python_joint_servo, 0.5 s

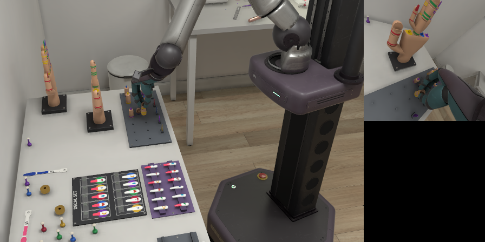R joints 38 43 35 112 -87 52 128, 495 -161 835, -2 3 -100, 33 -94 -3, 6, tips 15 37 124, 24 58 126, 6 58 125, -10 43 56, -22 42 51. Torso joints 653. Base. Camera 922 966 1629, -37 -72 -58, -90 44 1
arm.servo_j([0.660, 0.754, 0.609, 1.949, -1.513, 0.901, 2.231])
arm.gripper.move(0.006)
arm.move_thumb(0.015, 0.037, 0.124)
arm.move_index(0.024, 0.058, 0.126)
arm.move_middle(0.006, 0.058, 0.125)
arm.move_ring(-0.010, 0.043, 0.056)
arm.move_little(-0.022, 0.042, 0.051)
torso.move(0.653)
base.move(0.000, 0.000, 0.000)

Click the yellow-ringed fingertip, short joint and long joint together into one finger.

arm.servo_j([0.949, 0.683, 0.585, 1.949, -1.735, 0.447, 1.724])
arm.gripper.move(0.000)
arm.move_thumb(0.016, 0.047, 0.121)
arm.move_index(0.022, 0.052, 0.124)
arm.move_middle(0.006, 0.051, 0.123)
arm.move_ring(-0.010, 0.044, 0.055)
arm.move_little(-0.021, 0.042, 0.051)
